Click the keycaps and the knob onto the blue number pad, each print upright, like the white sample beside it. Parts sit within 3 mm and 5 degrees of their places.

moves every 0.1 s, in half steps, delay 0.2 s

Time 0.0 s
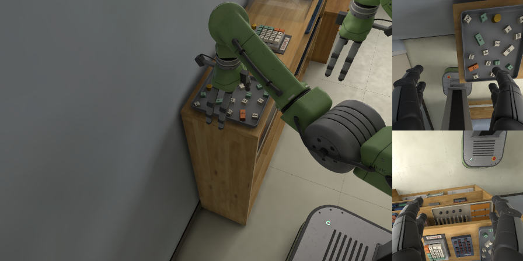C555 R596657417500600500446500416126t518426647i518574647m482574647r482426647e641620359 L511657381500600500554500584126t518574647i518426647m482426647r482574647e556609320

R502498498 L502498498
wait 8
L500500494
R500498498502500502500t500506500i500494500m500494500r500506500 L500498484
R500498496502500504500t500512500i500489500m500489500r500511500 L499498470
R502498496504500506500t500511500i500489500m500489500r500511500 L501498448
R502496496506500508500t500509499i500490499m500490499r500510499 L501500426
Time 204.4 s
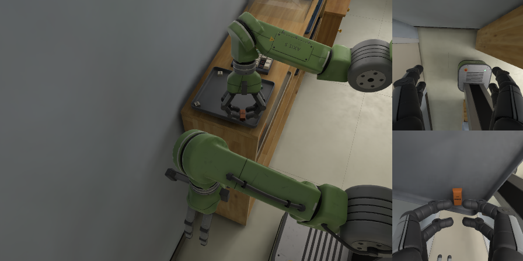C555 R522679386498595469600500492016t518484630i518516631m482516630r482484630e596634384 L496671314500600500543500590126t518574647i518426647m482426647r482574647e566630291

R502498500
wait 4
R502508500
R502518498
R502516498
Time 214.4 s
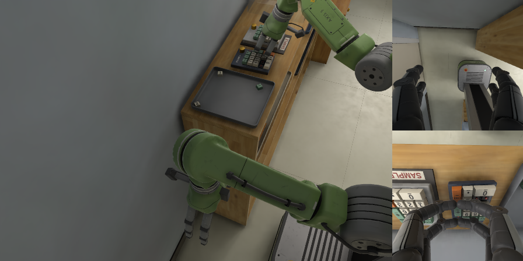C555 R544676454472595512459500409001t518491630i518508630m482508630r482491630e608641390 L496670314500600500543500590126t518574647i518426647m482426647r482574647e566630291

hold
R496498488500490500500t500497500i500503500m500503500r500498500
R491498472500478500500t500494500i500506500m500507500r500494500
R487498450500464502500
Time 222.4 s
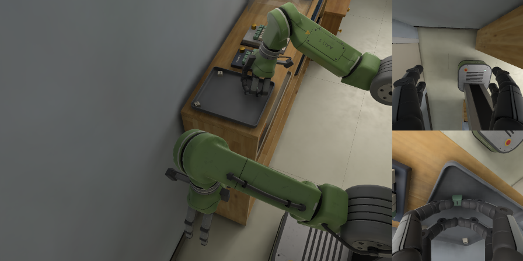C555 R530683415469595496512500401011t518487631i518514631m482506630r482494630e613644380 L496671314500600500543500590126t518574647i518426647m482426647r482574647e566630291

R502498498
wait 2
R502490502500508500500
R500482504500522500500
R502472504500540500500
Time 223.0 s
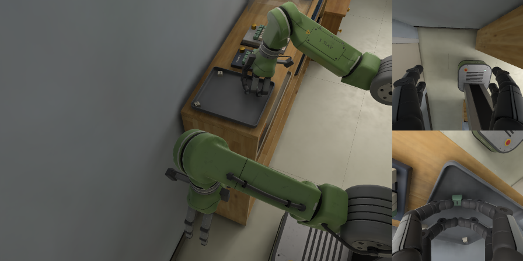C555 R530682415469595496512500401011t518487632i518514632m482506630r482494630e613644380 L496671314500600500543500590126t518574647i518426647m482426647r482574647e566630291

R502464506500556500500
R504466508502564500500
R504474508502568502500
R504486508500570502500
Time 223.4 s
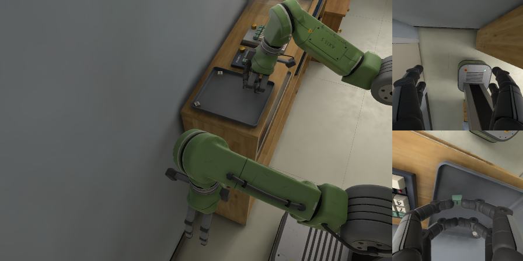C555 R530676417470595506480500402011t518487632i518514632m482506630r482494630e613643380 L496671314500600500543500590126t518574647i518426647m482426647r482574647e566630291

R506494510500570500500
R508500520500568500500
R509500536500568500500
R509500558500568500500
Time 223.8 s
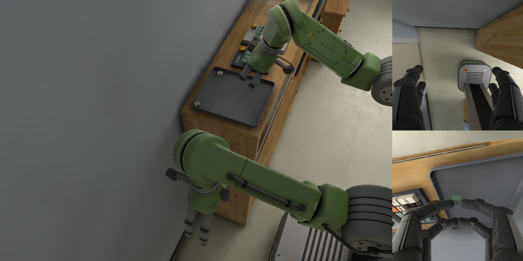C555 R531673419475595519440500420011t518487632i518514632m482506630r482494630e612643380 L496671314500600500543500590126t518574647i518426647m482426647r482574647e566630291

R510498580502570500500
R510498590502570500500
R510498592500570500500
R510498592500568500500
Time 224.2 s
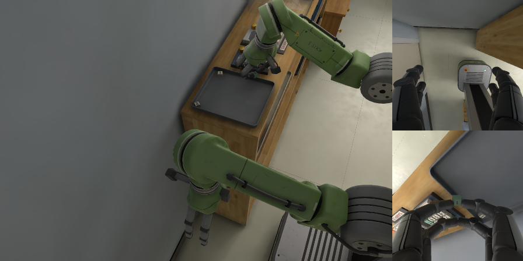C555 R533674433489595530406500465011t518487632i518514632m482506630r482494630e603642385 L496671314500600500543500590126t518574647i518426647m482426647r482574647e566630291

R510498590502568500500
R512498582502562500500
R509496570502554500500
R507496548502538500500
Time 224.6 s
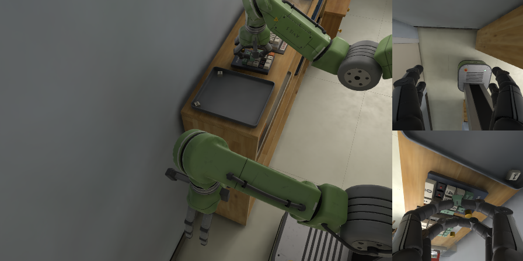C555 R535674450504595532400501509011t518487632i518514632m482506630r482494630e594640392 L496671314500600500543500590126t518574647i518426647m482426647r482574647e566630291

R505496528502524502500
R504496512502512502500
hold
hold
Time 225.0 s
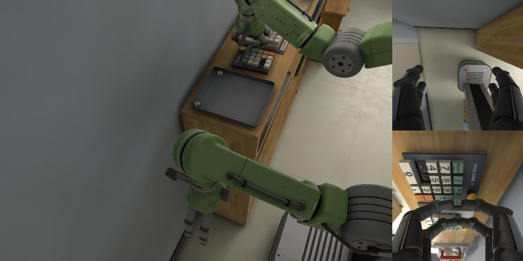C555 R536673462513595530408500540011t518487632i518514632m482506630r482494630e588636400 L496671314500600500543500590126t518574647i518426647m482426647r482574647e566630291

hold
R500500500
hold
hold
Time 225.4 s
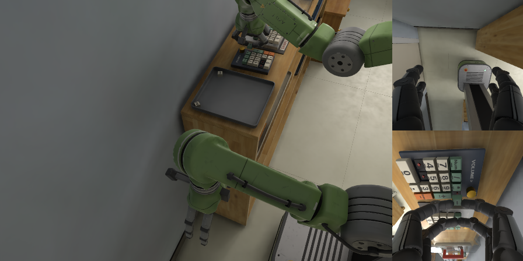C555 R536673462513595530408500540011t518487632i518514632m482506630r482494630e588636400 L496671314500600500543500590126t518574647i518426647m482426647r482574647e566630291

R502498498
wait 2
R502506498498500500500
R504516498
R504518500
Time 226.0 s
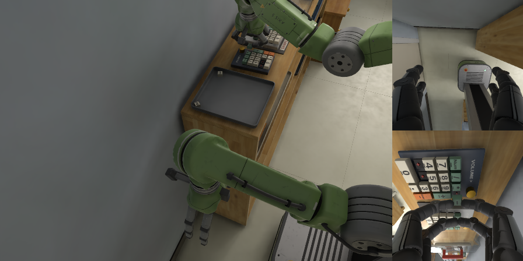C555 R536673462513595530408500540011t518487632i518514632m482506630r482494630e588636400 L496671314500600500543500590126t518574647i518426647m482426647r482574647e566630291

R502512500
R502508498
R502504498
hold
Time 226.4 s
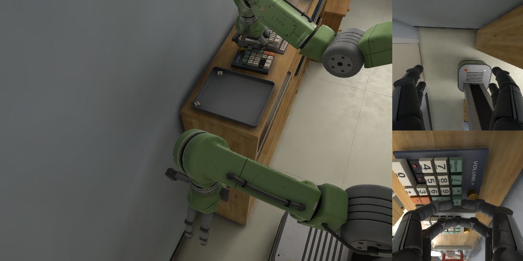C555 R536677462513595529408501540011t518487632i518514632m482506630r482494630e588637400 L496671314500600500543500590126t518574647i518426647m482426647r482574647e566630291

hold
hold
Rt500502499i500497498m500499499r500501499
Rt500501500i500499500m500499500r500501500
Rt500499500i500501500m500501500r500499500
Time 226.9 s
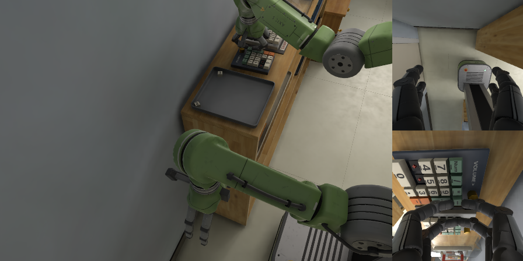C555 R536677462513595529408500540011t518487631i518514632m482507630r482494630e588637400 L496671314500600500543500590126t518574647i518426647m482426647r482574647e566630291

Rt500498500i500502500m500502500r500498500
Rt500497500i500503500m500503500r500497500
Rt500496501i500504500m500503500r500497500
R502494498t500494501m500504500r500496500
